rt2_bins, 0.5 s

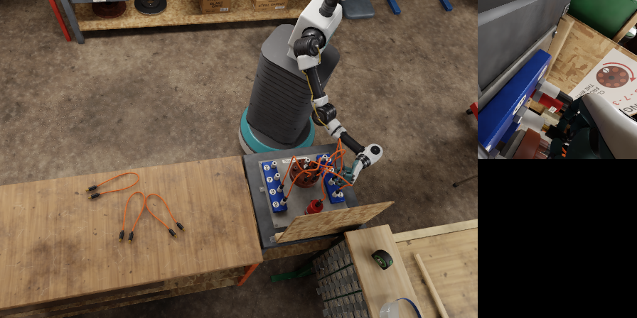R 450 -597 954, -83 -53 -18, 54 -84 -1, 3, tips 18 35 106, 18 60 107, 7 45 62, -10 43 55, -22 42 51. Base. Camera 314 -1455 2387, -17 43 -89, 84 53 10

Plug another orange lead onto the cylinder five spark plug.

0 128 128 127 128 128 128 255 128 128 128 128 128 128 128 128 128 128 128 128 128 128 128 128 128 128
